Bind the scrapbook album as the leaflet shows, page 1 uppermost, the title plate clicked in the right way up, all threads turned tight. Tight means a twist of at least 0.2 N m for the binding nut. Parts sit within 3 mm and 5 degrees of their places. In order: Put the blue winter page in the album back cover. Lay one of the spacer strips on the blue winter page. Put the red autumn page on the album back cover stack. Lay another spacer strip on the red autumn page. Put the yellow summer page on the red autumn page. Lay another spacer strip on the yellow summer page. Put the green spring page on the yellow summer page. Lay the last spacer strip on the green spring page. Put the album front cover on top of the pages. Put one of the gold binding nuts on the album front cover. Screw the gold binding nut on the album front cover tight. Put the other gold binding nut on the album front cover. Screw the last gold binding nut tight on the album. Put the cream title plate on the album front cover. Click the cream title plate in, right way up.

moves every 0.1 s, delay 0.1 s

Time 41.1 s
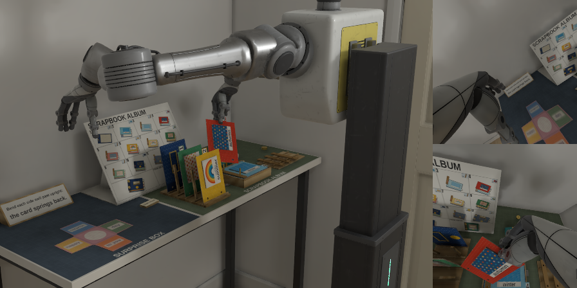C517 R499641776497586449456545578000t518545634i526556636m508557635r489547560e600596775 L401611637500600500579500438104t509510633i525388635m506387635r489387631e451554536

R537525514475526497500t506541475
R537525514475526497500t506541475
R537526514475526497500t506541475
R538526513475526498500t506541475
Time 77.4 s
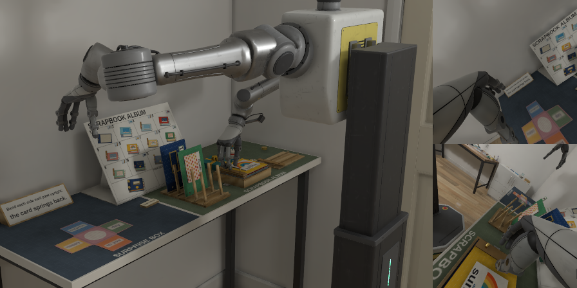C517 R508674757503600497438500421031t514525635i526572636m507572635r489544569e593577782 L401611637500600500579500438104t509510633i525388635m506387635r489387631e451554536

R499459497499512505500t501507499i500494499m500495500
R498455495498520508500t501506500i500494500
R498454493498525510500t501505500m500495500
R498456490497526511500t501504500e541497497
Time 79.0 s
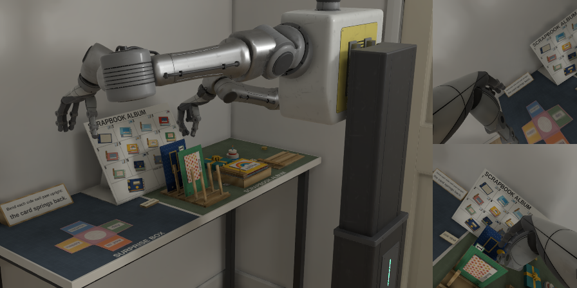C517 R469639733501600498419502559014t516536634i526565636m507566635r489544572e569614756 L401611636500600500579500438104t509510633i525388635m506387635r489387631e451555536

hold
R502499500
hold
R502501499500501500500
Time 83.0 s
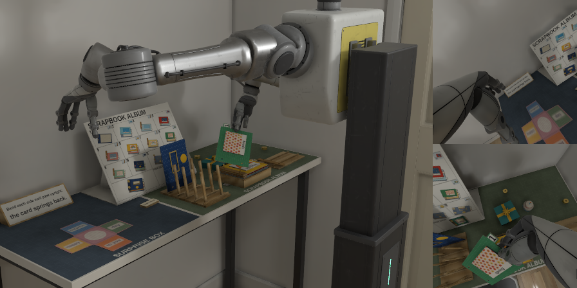C517 R516652779475562426488574566000t518546634i526558636m507557635r489547560e612616760 L401611637500600500579500438104t509510633i525388635m506387635r489387631e451555536

R532526516475526498500t504541475
R532525515476525497500t504541475
R528524513479522497500t504541475
R522522510483517498500t504541475
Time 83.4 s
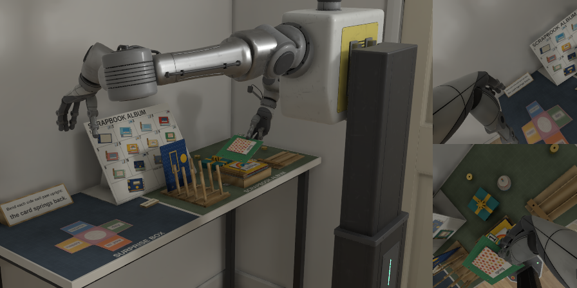C517 R528662785448535422510593535000t518546634i526558636m507557635r489547560e618620754 L402611637500600500579500438104t509510633i525388635m506387635r489387631e451555536

R513519506490511499500t504541475
R506516502496505499500t504541475
R503511500t504541475
R501507499t503540475
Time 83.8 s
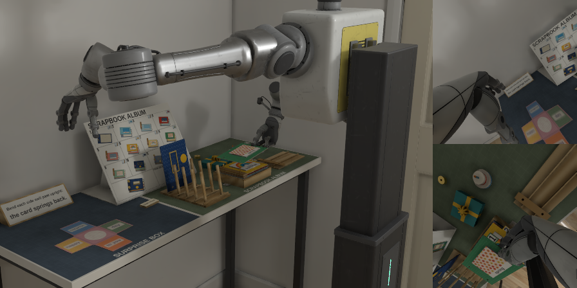C517 R531669787440528425514596524000t518546634i526558636m507557635r489547560e619622752 L401611637500600500579500438104t509510633i525388635m506387635r489387631e451555536

Rt503540475
Rt503540476
Rt503541476m498480488
Rt503541476
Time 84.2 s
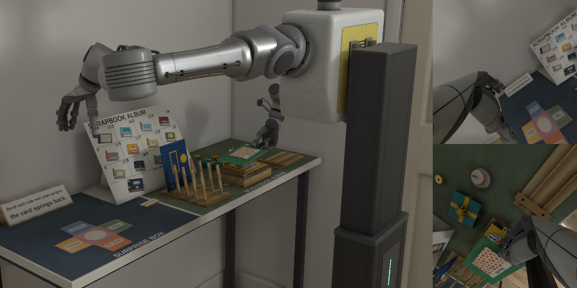C517 R531670787440529425515596525000t518546634i525558636m507557635r489547560e618622752 L401611637500600500579500438104t509510633i525388635m506387635r489387631e451555536

R501500500t503541476
R501502501501500500500t503541475
R502504502502501500500t503541475
R502506501502501501500t503541475
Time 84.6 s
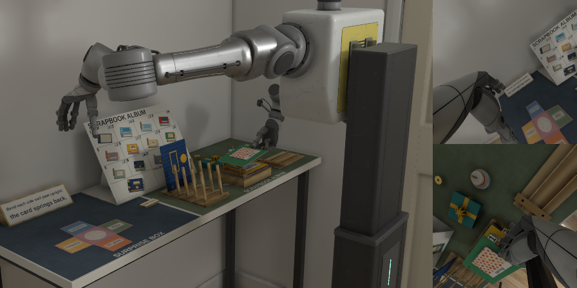C517 R531670788440529425515595526000t518546634i526557636m507557635r489547560e618622752 L401611637500600500579500438104t509510633i525388635m506387635r489387631e451555536

R501508500t503541475
R501509499t503541475
R501508499t503541475
Rt503541475
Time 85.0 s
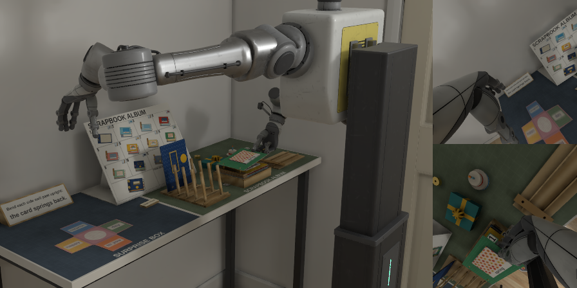C517 R531674788440530426514595527000t518546634i526557636m507557635r489547560e618623751 L401611637500600500579500438104t509510633i525388635m506387635r489387631e451555536

R501500500t503541475
R501499500t503541475
Rt503541475
Rt501532483i495481491m498485491
R500501500501500499500t500511496i499493498m499495498
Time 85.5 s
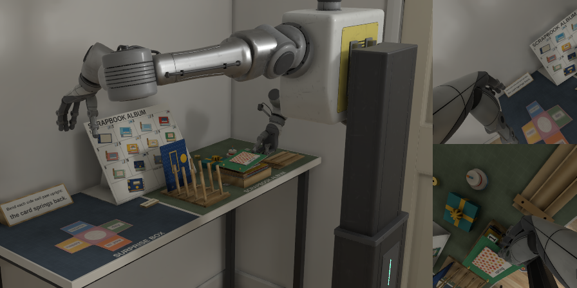C517 R531675788440530426514595527000t518546634i526557636m507557635r489547560e618623751 L401611637500600500579500438104t509510633i525388635m506387635r489387631e451555536

R500502499502499498500t500499500i499501500m501500500
Rm501500500
R501499499501500499500i499502500m500500499
Rt500500499i499502500m499500499
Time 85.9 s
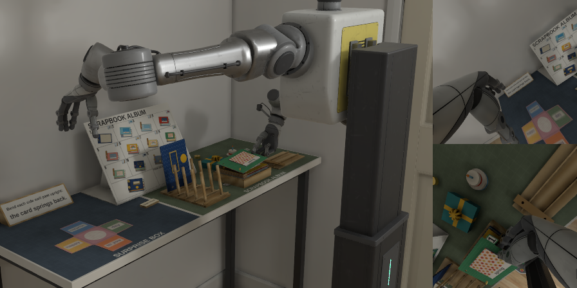C517 R531676788441532426516594529000t517543634i526558636m508559636r489547560e617623751 L401611637500600500579500438104t509510633i525388635m506387635r489387631e451555536

Rt500498499i499503500m499502499
R501500500t499494499i500507499m500507499r500499503
Rt499492500i500506499m500508500r500497506
Rt499494501m500505501r500497507
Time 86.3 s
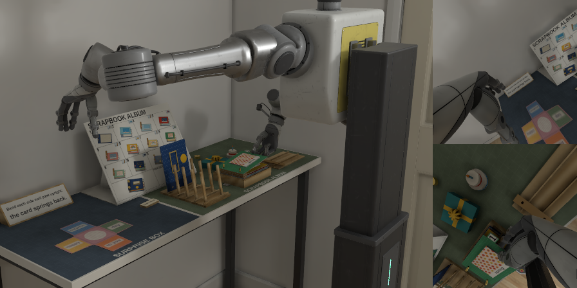C517 R531676788441533426516594529008t517540633i525564635m507563634r489546562e618623751 L401611637500600500579500438104t509510633i525388635m506387635r489387631e451555536

Ri500501500r500498507
Rt500500501r500499505
hold
R502499501m499501500r500500502
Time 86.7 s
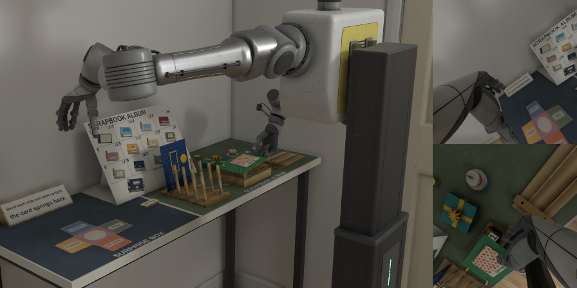C517 R531676788441533426516594529015t516535634i526566635m507566635r489543570e618623751 L401611637500600500579500438104t509510633i525388635m506387635r489387631e451555536

R504500503
R507500507
R510497511t499496500i500503500m500503500
R512492514t499493500i500506500m501506500
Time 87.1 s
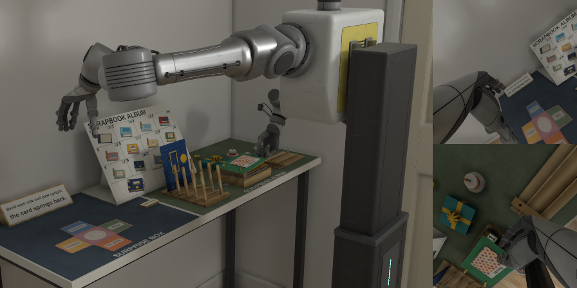C517 R534676791441533426516594529016t516535635i526567635m506567635r489543571e618622752 L401611637500600500579500438104t509510633i525388635m506387635r489387631e451555536

R514488516504500497500t499497500i500503500m501502500
R516485517511500491500t499496500i500504500m500504500
R515488515519500484500t499495500i500505500m500505500
R513496513527500478500
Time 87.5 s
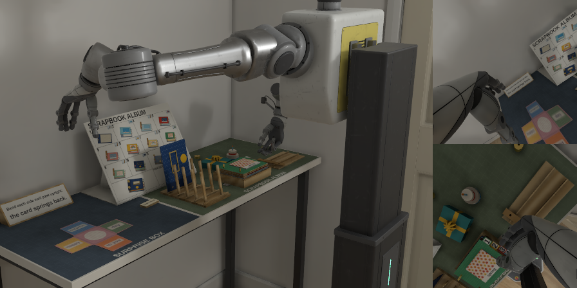C517 R540672799446551433528586543028t515529635i526573635m507573635r489543571e622617755 L402611637500600500579500438104t509510633i525388635m506387635r489387631e451555536

R512504510531500475500
R511507509533500474500
R510508509533500474500
R509508508532500474500
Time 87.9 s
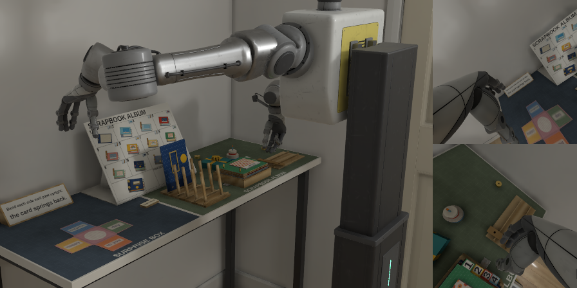C517 R546675804470588462551548571034t514526635i526576635m507576635r489543571e624616756 L401611637500600500579500438104t509510633i525388635m506387635r489387631e451555536

R507508506528500478500
R505506505521500484500
R504505503513500490500
R502502501506500495500
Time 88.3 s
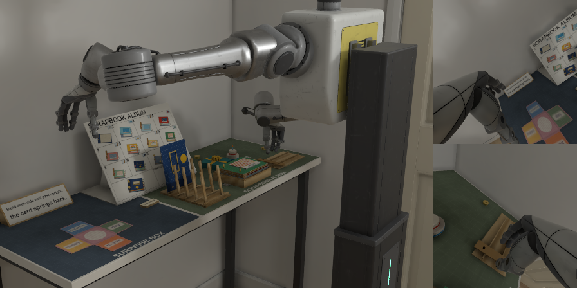C517 R549678809498600497559504581034t514526635i526576635m507576635r489543571e619618756 L401611637500600500579500438104t509510633i525388635m506387635r489387631e451555536

hold
hold
R501506499
R501513499e498501499
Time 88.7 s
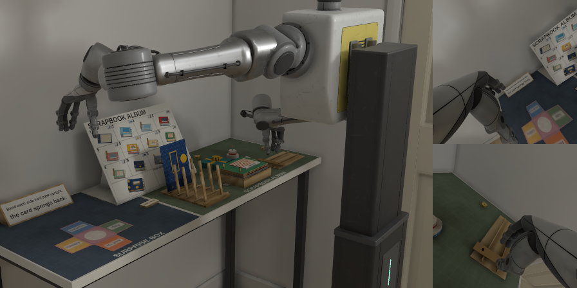C517 R550680809500600500559500581034t514526635i526576635m507576635r489543571e617619756 L401611637500600500579500438104t509510633i525388635m506387635r489387631e451555536

R502518499
R502520500
R501519500500499501500
R501514500
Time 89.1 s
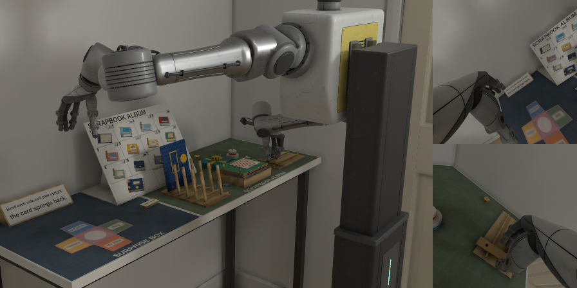C517 R550687809500600500559500581034t514526635i526576635m507576635r489543571e616620755 L401611637500600500579500438104t509510633i525388635m506387635r489387631e451555536

R501508500
hold
R501499499
Rt501504500i500499500m500498500
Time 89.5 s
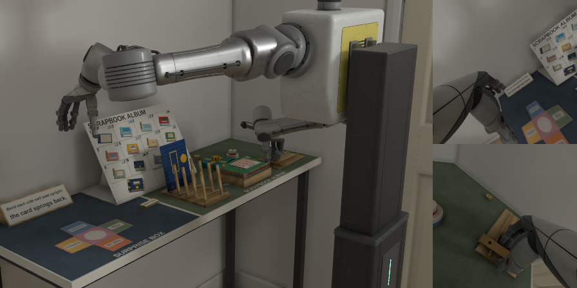C517 R550690809500600500558500581034t514526635i526576635m507576635r489543571e615621753 L401611637500600500579500438104t509510633i525388635m506387635r489387631e451555536

Rt501507500i500496500m500495500
R501500500
Ri500495500m500495500
R501500500i500501500m500499500
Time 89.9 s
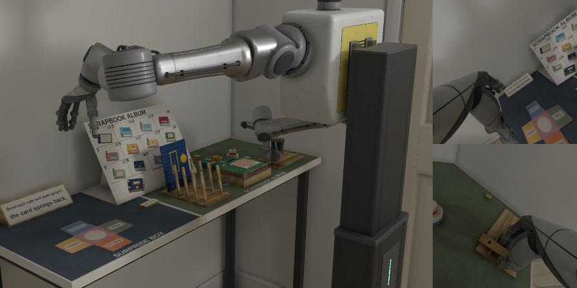C517 R550690809500600500558500581025t515531635i526572635m507571635r489543571e615621753 L401611637500600500579500438104t509510633i525388635m506387635r489387631e451555536

Rt501511497i499496499m500495498r500500499
Rt502522492i499490497m499491496r500500497
Rt503525491i499488497m499489496
Rt502522492i499488497m499488496r500500497
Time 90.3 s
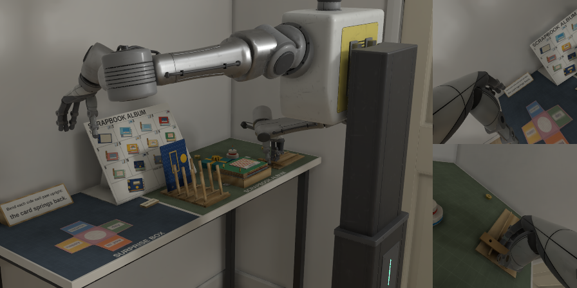C517 R550690809500600500558500581017t516537633i526570635m506569635r489543569e615621753 L401611637500600500579500438104t509510633i525388635m506387635r489387631e451555536

Rt502522492m500488495r500500497
Rt501521492r500500497
R501499500t501516495i498492498m500492497r500500497
R501494500t500513496i499494498m499494498r500501497
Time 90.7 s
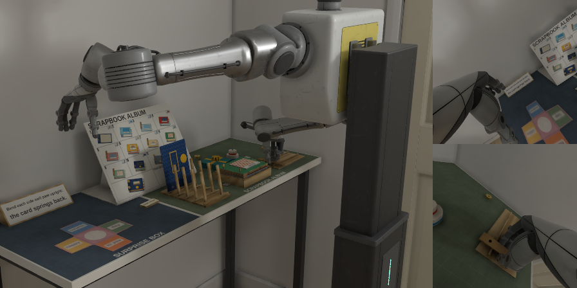C517 R550690809500600500558500581017t516536634i526569635m507569635r489543565e615621753 L401611637500600500579500438104t509510633i525388635m506387635r489387631e451555536

R501488500t500511496i499495498m499495498r500501497
R501481499t500509498i500496499m500496499r500501497
R500476498500497500500t500507498e505491508
R496475495499489499500t500511497i499495499m500494498r500501498
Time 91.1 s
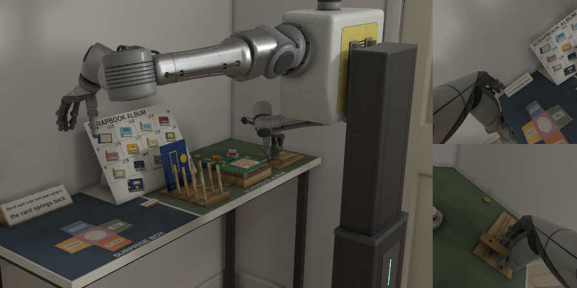C517 R550683808499600500557500582018t516535634i526570635m507569635r489545562e618619755 L401611637500600500579500438104t509510633i525388635m506387635r489387631e451555536

R493475491498480499500t500511497
R489477486496469499500t500510498r500502499
R486479483495460498500t500508498m500495498e523474516
R485481481495456498500t500507498i500496499m500496499e523469518
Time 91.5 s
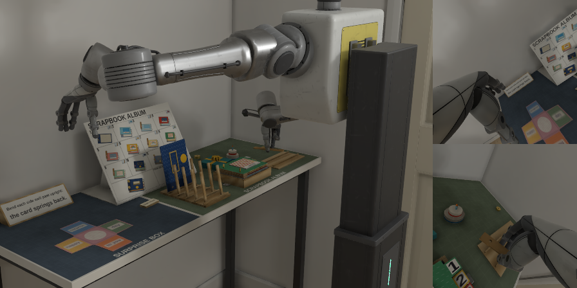C517 R545673803503600496517503598018t516535634i525570635m507569635r489547560e626611760 L401611637500600500579500438104t509510633i525388635m506387635r489387631e451555536

R484481480495455499500t499505498i500498499m500497499e520468517
R483485478495455500500t499504499m500498500r500499501e517469515
R482489477496455501500t499503499i500499500m500499499r500499503e513471513
R481494475496455502500t499506499i500498500m500497499e508473512
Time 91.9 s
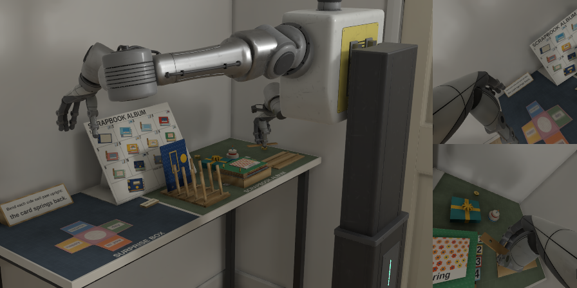C517 R538667794509599494453509588019t516534634i525570635m507569635r489546561e633598767 L401611637500600500579500438104t509510633i525388635m506387635r489387631e451555536

R480497474495455503500t500510498i500496500m500495498r500500501
R479498474495455504500t500509497i499496499r500500499
R479499474495455504500t499507498m499496499r500500498
R480499474495455504500t499505499i500497499m499497499
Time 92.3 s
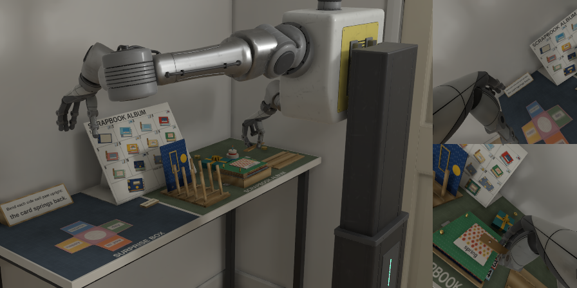C517 R530667784509599494412511547018t516535634i525570635m507569635r489546562e633590771 L402611637500600500579500438104t509510633i525388635m506387635r489387631e451555536

R479499474496455504500t499504499i500498499r500500501
R478499472497455505500t499504499
R476500470498455505500t499503499i500499500m500498499r500499503
R476501469500455505500t499503499r500499503
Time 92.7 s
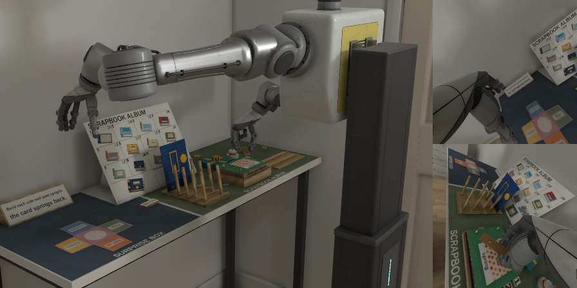C517 R519667771507600497404506473019t516534634i526570635m507569635r489546563e618576781 L401611637500600500579500438104t509510633i525388635m506387635r489387631e451555536

R476501469501457505500t499505499
R479502473500462505500t499505499
R483505477499469504500t499505499
R490508486499481502500t499504499
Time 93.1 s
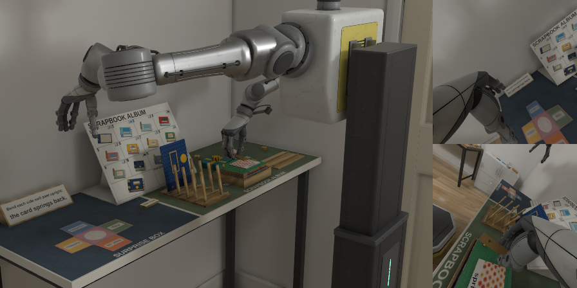C517 R510669760501600500433500426019t516534634i526570635m507569635r489545565e602577783 L401611637500600500579500438104t509510633i525388635m506387635r489387631e451554536

R496511493500491501500t499503500m500499500
R499510498t499502500r500499501
R501507499t500502499i500499500r500499502
R501503500t500502499
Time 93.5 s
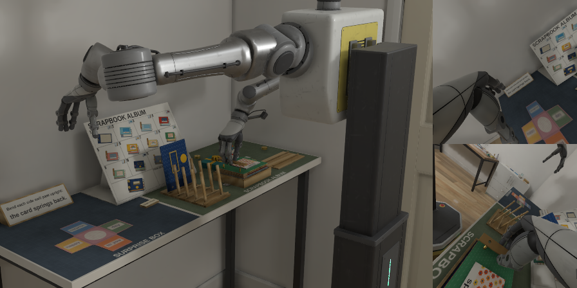C517 R509673758500600500439500421020t516534635i526570635m507569635r489544566e598580782 L401611637500600500579500438104t509510633i525388635m506387635r489387631e451554536

Rt500502499r500500502
Rr500500502
hold
Rm500499500
R501501500500499500500i499500500r500500501
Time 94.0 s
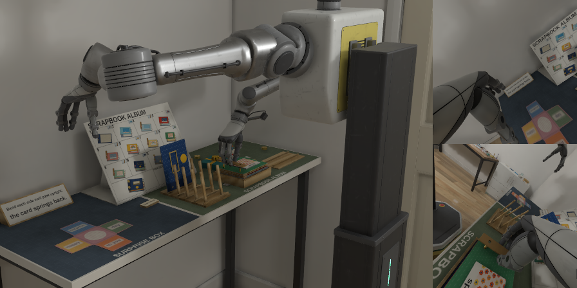C517 R509674758500600500439500421020t516533634i526570636m507569635r489544569e598581782 L401611637500600500579500438104t509510633i525388635m506387635r489387631e451554536

R501503501499498500500
R500505501499498500500
R500506500
R501506500
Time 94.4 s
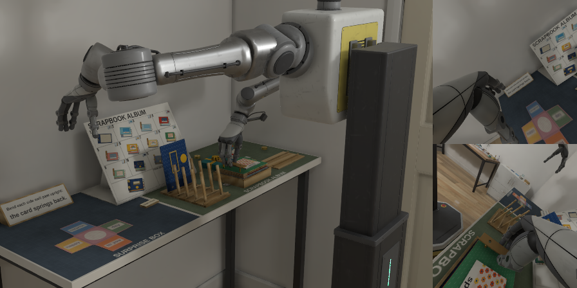C517 R508676758500600499441499420020t516534634i525570636m507569636r489544570e597582781 L401611637500600500579500438104t509510633i525388635m506387635r489387631e451554536

R502506500i501499500
hold
hold
hold
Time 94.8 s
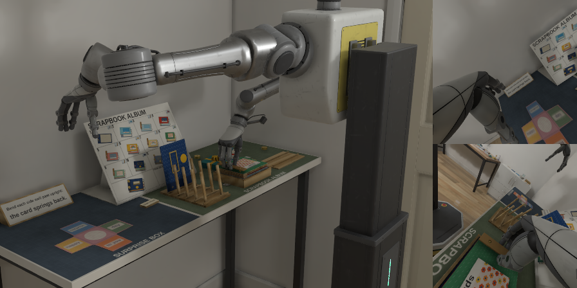C517 R508678758500600499441499420020t516534634i526570636m507570636r489544570e597583780 L401611637500600500579500438104t509510633i525388635m506387635r489387631e451554536

R501503499500499501500t500501500m500499500
R501505499500499502500t500501500i499500500m500499500
Rt500499500i500501500m500501500
hold
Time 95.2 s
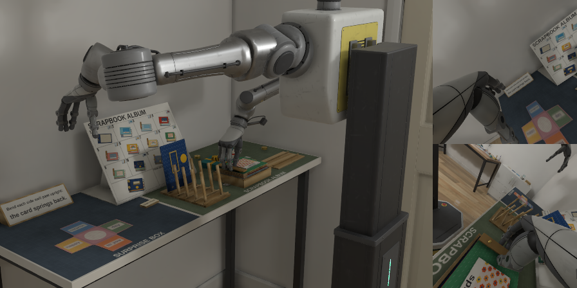C517 R508679758499600499441498419020t516533634i526570636m507570636r489544570e597584780 L401611637500600500579500438104t509510633i525388635m506387635r489387631e451554536

Rt500498500i500502500m500502500
R501501500t500498500i500502500m500502500
Rt499495500i500503500m500503500
hold
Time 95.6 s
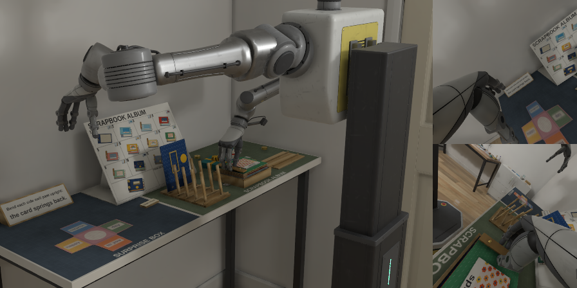C517 R508679758499600499441498419023t516533634i526572636m507572636r489544570e597584780 L401611637500600500579500438104t509510633i525388635m506387635r489387631e451555536

Rt499494501
hold
R502498500t499495501
R502492500t499495501
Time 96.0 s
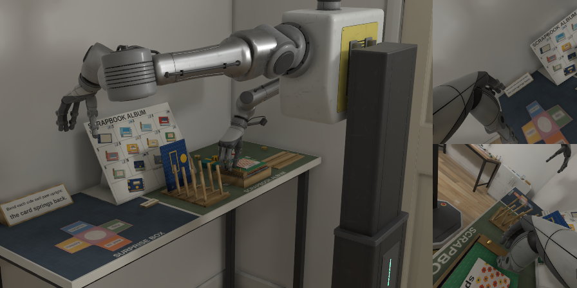C517 R508679758498600499441498419027t515531634i526574636m507574636r489544570e597585780 L401611636500600500579500438104t509510633i525388635m506387635r489387631e451555536

R501483500
R500472499500502500500t500501500i500499500m500499500r500500501
R500465498500506500500t501504499i500496499m500497499r500500502
R498458495500514500500t501508499i500493499m500494499e512473508
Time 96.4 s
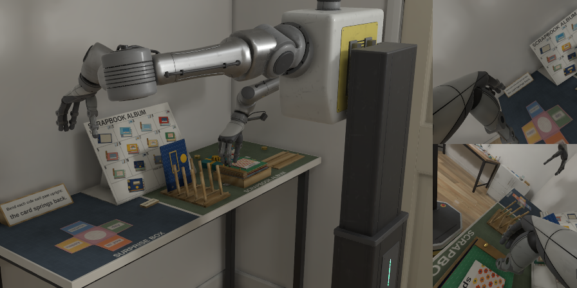C517 R508672758499600499440498420031t515526635i526574636m507574636r489544570e599581782 L401611637500600500579500438104t509510633i525388635m506387635r489387631e451554536

R495453492500523499500i500494500m500494500
R493449489500530499500i500496500m500495500
R490450487500534499500t500503500i500497500
R481458486499536499500t501509498i499495499m500495498r500500499
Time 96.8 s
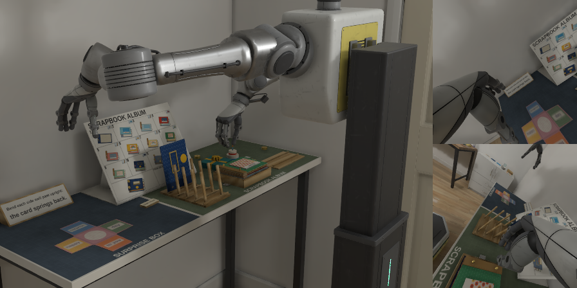C517 R506653755500600500419500442018t516534634i526568636m507567636r489544571e606569784 L401611637500600500579500438104t509510633i525388635m506387635r489387631e451554536

R468470488499536500500t500499500i500499500m500499500r500499500
R454483490500535500500t500502500i500499500m500498500
R444493491500534499500t499497501i500502500m500502501
R439498491500534498500i500501500
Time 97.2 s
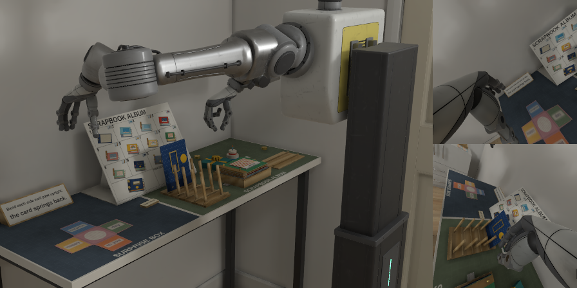C517 R493639750501600499400501490012t516536634i526565635m507564635r489543571e601579782 L402611637500600500579500438104t509510633i525388635m506387635r489387631e451555536

R439499490500533498500
R441498490501533499500
R445498490501531499500
R457499492501524499500
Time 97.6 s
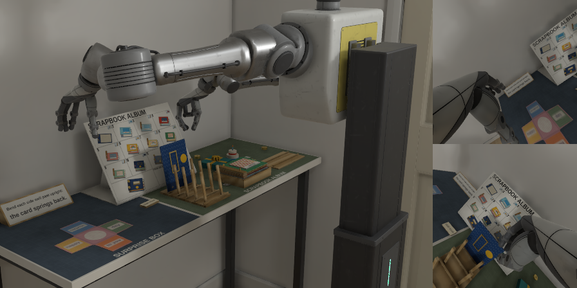C517 R464638746504600497410505544014t516536634i526566635m507566635r489543571e565594769 L401611637500600500579500438104t509510633i525388635m506387635r489387631e451554536

R471500494501517499500
R487500498501509500500
R497500500501503500500
R502500500
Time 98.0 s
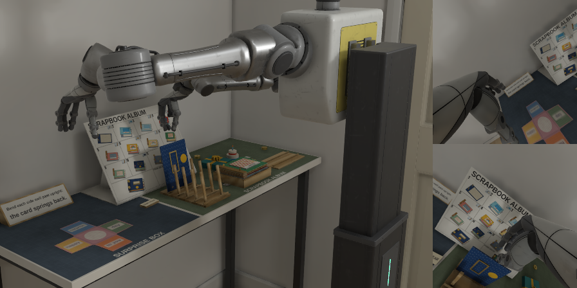C517 R453638744504600496421505562014t516536634i526566635m507566635r489543571e555595763 L401611636500600500579500438104t509510633i525388635m506387635r489387631e451554536

hold
hold
hold
R502504500
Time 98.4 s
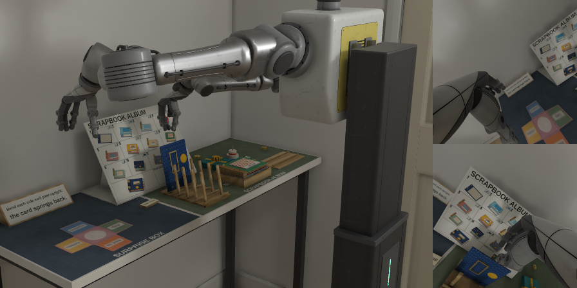C517 R453638744504600497421505562014t516536634i526566635m507566635r489543571e554595763 L401611636500600500579500438104t509510633i525388635m506387635r489387631e451554536

R503509499e500502499
R504515498e501505498
R504518498e502508496
R504521498
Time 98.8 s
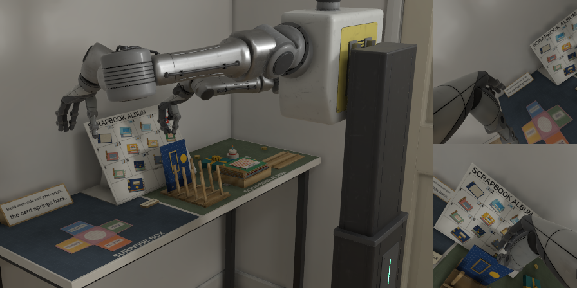C517 R453642744504600497421505562014t516536634i526566635m507566635r489543571e555596763 L401611636500600500579500438104t509510633i525388635m506387635r489387631e451555536

R504521497t500501500i500499500m500498500
R504517498t501504500i500496500m500495500
R503511499m500495500
R503505499t501504500i500496500m500495500
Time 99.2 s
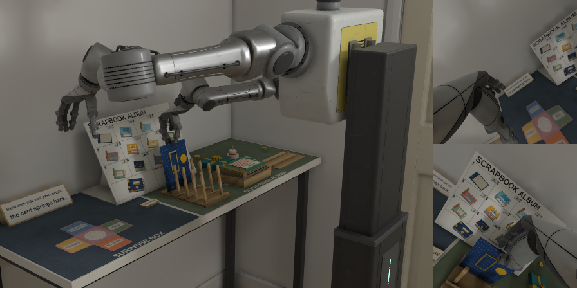C517 R454651743504600497421505562009t516538634i526564635m507563636r489543571e557601760 L401611636500600500579500438104t509510633i525388635m506387635r489387631e451554536

Rt500503500i500496500m500495500
Rt500503500i500496500m500495500
Rt500503500i500495500m500495499
Rt500499500i500495500m500500499
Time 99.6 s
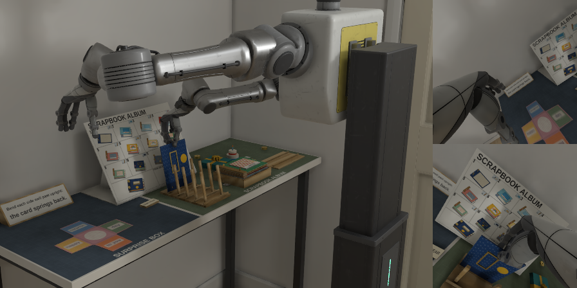C517 R455652742504600497421505562002t517541634i526559635m507558636r489543571e557602760 L401611636500600500579500438104t509510633i525388635m506387635r489387631e451554536

Rt502516494i498493497m499492495r500501498
Rt504533484i496487493m498484491r500500497
Rt506544473i495481489m498479487r500500497
Rt506542475r500500497
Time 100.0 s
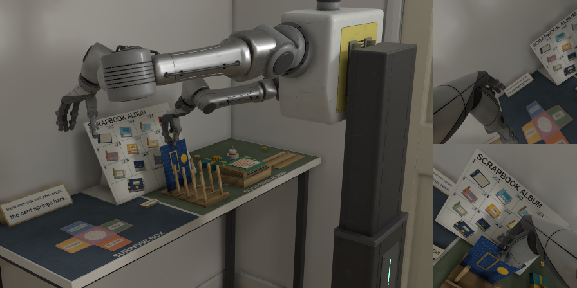C517 R455652742504600497421505562000t517543634i525557635m507556635r489544570e557602760 L401611636500600500579500438104t509510633i525388635m506387635r489387631e451554536

Rt506541475m496479487r500500497
Rt505540476i496480489r500500497
Rt505540476m498478487r500500497
R502498501500500500500t505540476r500501497
